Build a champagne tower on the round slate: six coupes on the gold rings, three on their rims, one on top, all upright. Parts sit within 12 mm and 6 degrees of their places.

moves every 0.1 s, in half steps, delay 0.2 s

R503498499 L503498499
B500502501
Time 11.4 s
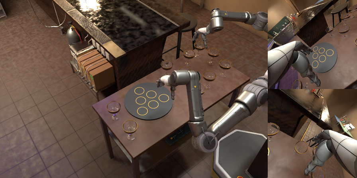C546 R605778626500600500451500587104t509490633i525612635m507613635r489613631e703737623 L534768500500600500549500413104t509510633i525388635m507387635r489387631e573774416

B499508503
B498517507
B497527511
B497535514
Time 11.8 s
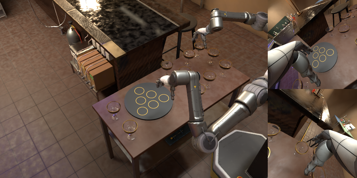C546 R603778625500600500450500587104t509490633i525612635m507613635r489613631e701737622 L533768499500600500550500413104t509510633i525388635m507387635r489387631e572773415

B496543517
B495549520
B493555523
B493559524
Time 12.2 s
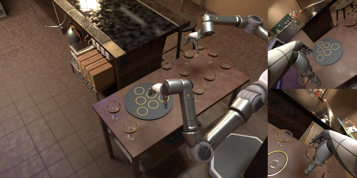C546 R584778611500600500446500584104t509490633i525612635m507613635r489613631e685737614 L520768482500600500554500416104t509510633i525388635m507387635r489387631e564774402

B492563526
B492565527
B492567527
B493567527
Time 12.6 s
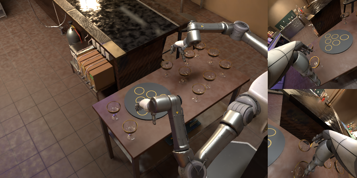C546 R556778586500600500441500580104t509490633i525612635m507613635r489613631e658737598 L501768454500600500559500420104t509510633i525388635m507387635r489387631e552774378

B493565527
B492562526
B493559524
B494554522
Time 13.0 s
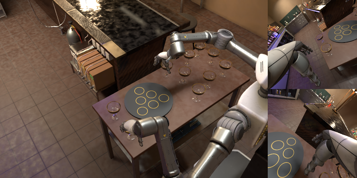C546 R527778558500600500435500576104t509490633i525612635m507613635r489613631e628737577 L483769422500600500565500424104t509510633i525388635m506387635r489387631e539774350

L504496501 B495548520
B495541517
B496534513
B498525510
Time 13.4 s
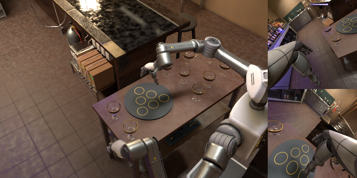C546 R506778534501600500430500571104t509490633i525612635m507613635r489613631e604737559 L470769395500600500570500428104t509510633i525388635m506387635r489387631e530773326

B499516507
hold
hold
hold
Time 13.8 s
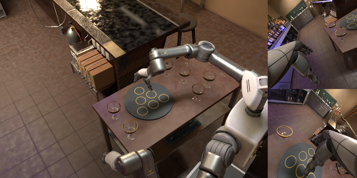C546 R497778523500600500428500570104t509490633i525612635m507613635r489613631e593737549 L465768383500600500572500430104t509510633i525388635m506387635r489387631e526773314

hold
hold
hold
L501498503
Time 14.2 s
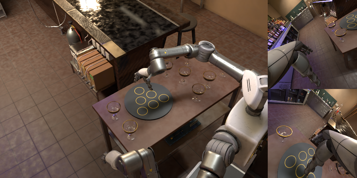C546 R498778524500600500428500570104t509490633i525612635m507613635r489613631e593737548 L465768384500600500572500430104t509510633i525388635m507387635r489387631e526773314

L497494512504498501500
R505498503 L486494522511496502500
L473494530517494504500
R503498499 L462494542521492504500
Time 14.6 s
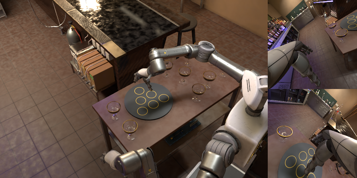C546 R498778523500600500428500570104t509490633i525612635m507613635r489613631e593737548 L464768385500600502572501431104t509510633i525388635m507387635r489387631e526773314

L453490553526492505500
L443486563532490507500
L437482573539488507500e475510524
L430478580543486507500e468504529
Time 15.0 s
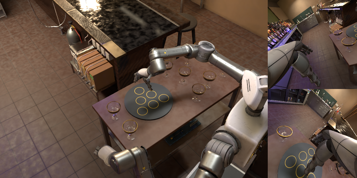C546 R498778524500600500428500570104t509490633i525612635m507613635r489613631e593737548 L455767395497598517576513436104t509510633i525388635m507387635r489387631e522774317

L424472586545488508500e466506533
L420468591548488511500e461508541
L421462594550490512500e462510542
L426456597553492514500e459508547
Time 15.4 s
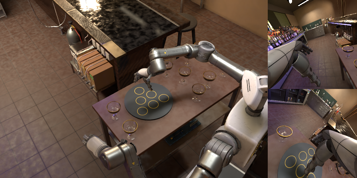C546 R498778524500600500428500570104t509490633i525612635m507613635r489613631e593737548 L439762413491589544580533449104t509510633i525388635m507387635r489387631e516775323

L432450599554494517500e458502549
L441446600554498517500e458502552
L453442599553506518500e455496557
L468440599552512520500e457492558
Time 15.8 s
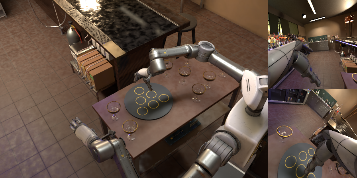C546 R498778524500600500428500570104t509490633i525612635m507613635r489613631e593737548 L423753434482568571578554469104t509510633i525388635m507387635r489387631e507774331

L485442595548518522500e457490560
L503448596543526526500e457492565
L520460600536532526500e456492574
L534474607523538527500e456492584
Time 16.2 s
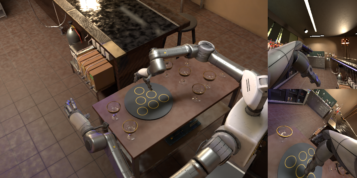C546 R498778524500600500428500570104t509490633i525612635m507613635r489613631e593736548 L417740454483538591567572482104t509510633i525388635m507387635r489387631e499771342

L546490615512540529500e455486593
L562512628496542531500e458480599
L571524631486542532500e462474604
L581534631477542535500e467470608
